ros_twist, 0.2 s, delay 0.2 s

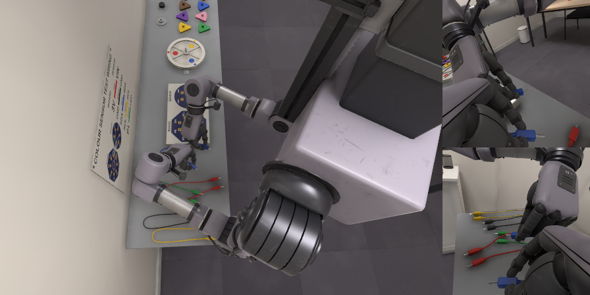R 318 -27 902, -44 1 -90, 15 99 -6, 0, tips 14 37 124, 21 58 125, 5 44 64, -12 42 57, -28 39 52. L 318 68 911, -29 -2 -96, -16 99 3, 0, tips 15 -37 124, 21 -58 126, 5 -45 63, -12 -43 56, -28 -40 51. Base. Camera 125 303 1812, 13 -36 -92, -88 -47 6

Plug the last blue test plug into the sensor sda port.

right_twist: {linear: {x: -0.007, y: -0.035, z: -0.001}, angular: {x: 0.22, y: -0.63, z: 0.12}}
right_gripper: {position: 0.000}
right_thumb: {thumb_x: -0.005, thumb_y: -0.039, thumb_z: 0.009}
right_index: {index_x: 0.000, index_y: 0.034, index_z: 0.014}
right_middle: {middle_x: 0.000, middle_y: 0.000, middle_z: 0.000}
right_ring: {ring_x: 0.000, ring_y: 0.000, ring_z: 0.000}
right_little: {little_x: 0.000, little_y: 0.000, little_z: 0.000}
left_twist: {linear: {x: 0.019, y: -0.004, z: -0.001}, angular: {x: -0.12, y: -0.67, z: -0.08}}
left_gripper: {position: 0.000}
left_thumb: {thumb_x: 0.000, thumb_y: -0.003, thumb_z: -0.005}
left_index: {index_x: 0.000, index_y: 0.000, index_z: -0.001}
left_middle: {middle_x: 0.000, middle_y: 0.000, middle_z: 0.000}
left_ring: {ring_x: 0.000, ring_y: 0.000, ring_z: 0.000}
left_little: {little_x: 0.000, little_y: 0.000, little_z: 0.000}
cmd_vel: {linear: {x: 0.000, y: 0.000}, angular: {z: 0.00}}
